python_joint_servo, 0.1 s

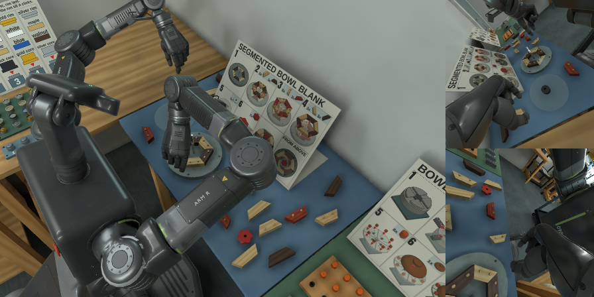R joints 114 4 -91 97 133 -109 -137, 306 11 117, -4 12 -99, -62 -78 -7, 21, tips 15 22 124, 15 72 126, 6 43 74, -10 40 66, -21 39 60. L joints 106 61 -78 76 125 -97 -66, 486 344 163, 0 0 -100, 1 100 0, 22, tips 15 -21 124, 15 -72 125, 6 -44 74, -10 -40 66, -21 -39 60. Torso joints 206. Base. Camera 59 -530 931, 36 50 -79, 80 -59 -1
right.servo_j([1.996, 0.071, -1.588, 1.699, 2.329, -1.902, -2.383])
right.gripper.move(0.021)
right.move_thumb(0.015, 0.022, 0.124)
right.move_index(0.015, 0.072, 0.126)
right.move_middle(0.006, 0.043, 0.074)
right.move_ring(-0.010, 0.040, 0.066)
right.move_little(-0.021, 0.039, 0.060)
left.servo_j([1.848, 1.066, -1.362, 1.327, 2.180, -1.700, -1.160])
left.gripper.move(0.022)
left.move_thumb(0.015, -0.021, 0.124)
left.move_index(0.015, -0.072, 0.125)
left.move_middle(0.006, -0.044, 0.074)
left.move_ring(-0.010, -0.040, 0.066)
left.move_little(-0.021, -0.039, 0.060)
torso.move(0.206)
base.move(0.000, 0.000, 0.000)

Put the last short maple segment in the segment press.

right.servo_j([2.058, 0.054, -1.642, 1.763, 2.294, -1.889, -2.466])
right.move_middle(0.006, 0.044, 0.073)
right.move_ring(-0.010, 0.040, 0.065)
right.move_little(-0.021, 0.039, 0.059)
left.servo_j([1.845, 1.066, -1.363, 1.327, 2.179, -1.697, -1.162])
left.gripper.move(0.021)
left.move_index(0.016, -0.072, 0.125)
left.move_ring(-0.010, -0.040, 0.065)
left.move_little(-0.021, -0.039, 0.059)
torso.move(0.207)
